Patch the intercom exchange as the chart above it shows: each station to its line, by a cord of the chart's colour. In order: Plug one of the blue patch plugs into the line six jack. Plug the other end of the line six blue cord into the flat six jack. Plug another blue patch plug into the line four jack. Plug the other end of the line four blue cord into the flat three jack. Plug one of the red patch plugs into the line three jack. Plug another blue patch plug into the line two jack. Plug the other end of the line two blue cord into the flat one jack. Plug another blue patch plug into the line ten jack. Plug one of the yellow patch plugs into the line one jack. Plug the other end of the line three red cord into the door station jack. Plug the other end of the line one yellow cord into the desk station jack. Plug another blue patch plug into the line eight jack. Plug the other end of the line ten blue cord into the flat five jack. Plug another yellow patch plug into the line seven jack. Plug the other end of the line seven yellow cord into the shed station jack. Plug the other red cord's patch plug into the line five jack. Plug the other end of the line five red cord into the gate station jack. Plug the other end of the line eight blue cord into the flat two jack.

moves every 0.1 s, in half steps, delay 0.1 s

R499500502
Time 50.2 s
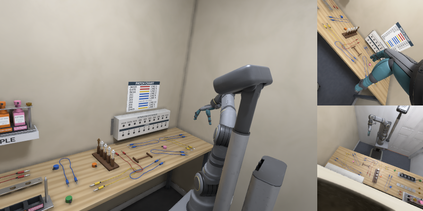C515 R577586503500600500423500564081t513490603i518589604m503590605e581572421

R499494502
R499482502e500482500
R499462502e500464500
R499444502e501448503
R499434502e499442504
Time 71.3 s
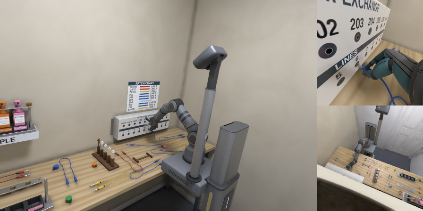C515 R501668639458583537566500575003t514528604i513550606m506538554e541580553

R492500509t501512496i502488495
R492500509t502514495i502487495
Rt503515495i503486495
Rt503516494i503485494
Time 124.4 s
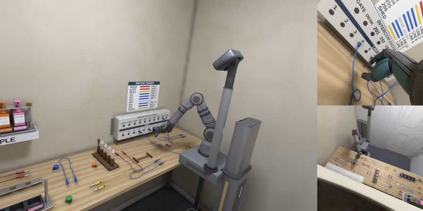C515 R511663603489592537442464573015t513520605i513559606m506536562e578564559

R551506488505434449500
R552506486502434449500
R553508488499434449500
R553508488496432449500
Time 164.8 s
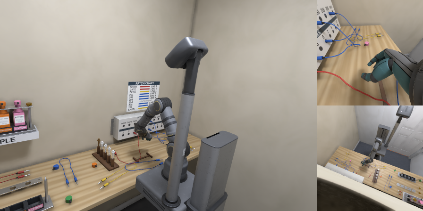C515 R494664575475577559597518518016t513520604i513559605m506536562e515568500

R564522375490584499500
R564526375490584493500
R566530374489582486500
R566540382487576479500e470524513
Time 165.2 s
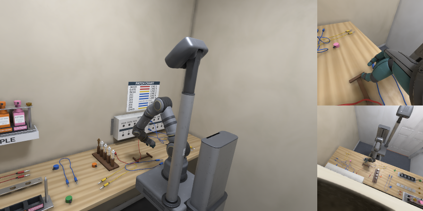C515 R505667556501579561595519475016t513520604i513559605m506536562e515567497

R565548398486566475500
R556556426486552477500
R548560455487540482500
R535556481491524489500
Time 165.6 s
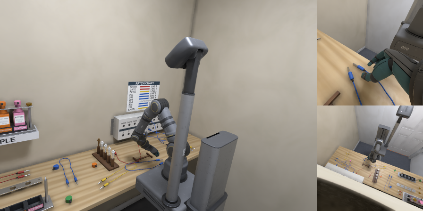C515 R516674539530581550581506441016t513520604i513559605m506536562e511571500

R524546498
R513530504
R507516504499502499500
hold
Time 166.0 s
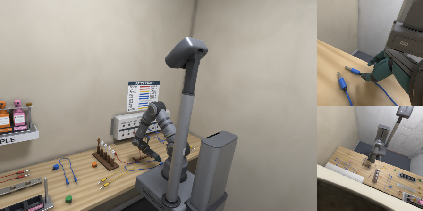C515 R520681537539581544574500433016t513520604i513559605m506536562e507577505

hold
hold
hold
R507508510
R517520520
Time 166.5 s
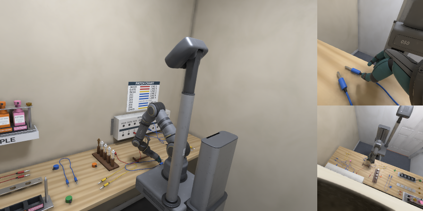C515 R521682537540581543574500433016t513520604i513559605m506536562e507578506

R527532530
R530540532
R526540528
R520536523
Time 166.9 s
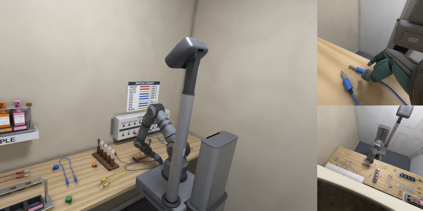C515 R525687541540581543574500433016t513520604i513559605m506536562e507581509

R513528515
R509522508
R504514504
hold
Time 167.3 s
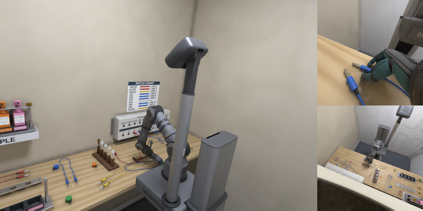C515 R527692543540581543574500433015t513520604i513559605m506536562e506585512

Rt499501500i500499500
R501504501500502500500t500508499i501492499m500500499
Rt500514497i501486497m500500497
Rt501517495i502484495
Rt500511497i501490497m500500497
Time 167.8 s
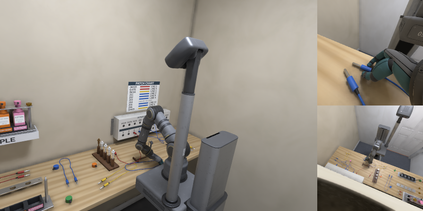C515 R527692543540581543574500432006t514526603i514552604m506537561e506585512

Rt499510497i501491497m500500497
Ri501490497
Rt500511497m500500497
hold
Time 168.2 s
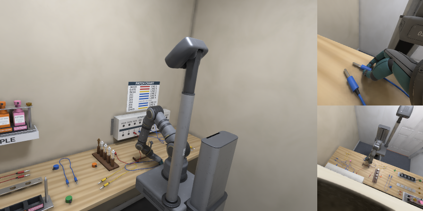C515 R527692543540581543573500432002t514528603i513550604m506537556e506585512

Rt500512496i502489496m500500498
hold
Rm500501498
hold
R500498500
R501482501
R500460503500498500500
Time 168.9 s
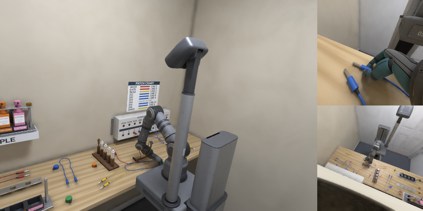C515 R527692543540581543573500432003t514529603i514550604m506538553e506585512

R499426510501494504500t500507498i501493498
R497398517504486507500t499503500i500497500
R497374531507476510500i500497499
R496360544509468511500t500504499i501495498
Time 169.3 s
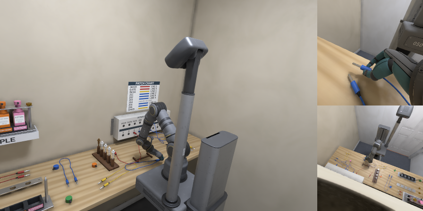C515 R526681545536581546576502435004t513528604i513551605m506538553e509578508

R493354558510460513500t501506498i501494498
R490354567513452513500t501508498i501493498
R483356574514446511500t501510497i501491497
R474360575516440507500t502511496i502490496
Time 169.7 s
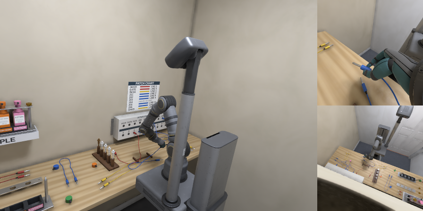C515 R525659554519580556588512453003t513528604i513550604m506538553e521564497

R451372575513434504500t501512496i502488496
R427388571511430500500
R398420563507426496500t501513496i502487496
R379452552506424491500i502487495
